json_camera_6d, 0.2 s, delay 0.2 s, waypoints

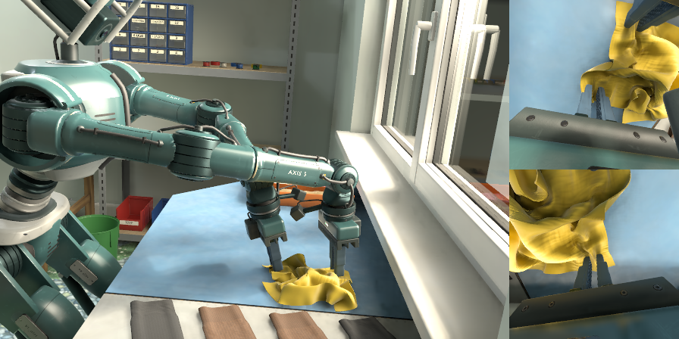R 176 212 1063, 4 95 31, -23 -29 93, 11. L 46 202 1069, 20 92 33, 24 28 -93, 10. Base. Camera 1242, 6 -96 -28
{"right": {"position": [0.176, 0.212, 1.063], "rotation": [-0.973, 0.103, -0.206, -0.227, -0.292, 0.929], "gripper": 0.011}, "left": {"position": [0.046, 0.202, 1.069], "rotation": [0.951, -0.262, 0.164, 0.237, 0.277, -0.931], "gripper": 0.010}, "base": [0.000, 0.000, 0.000]}

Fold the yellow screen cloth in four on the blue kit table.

{"right": {"position": [0.176, 0.212, 1.063], "rotation": [-0.974, 0.102, -0.204, -0.226, -0.292, 0.929], "gripper": 0.008}, "left": {"position": [0.046, 0.202, 1.071], "rotation": [0.953, -0.254, 0.163, 0.233, 0.277, -0.932], "gripper": 0.007}, "base": [0.001, 0.001, -0.001]}
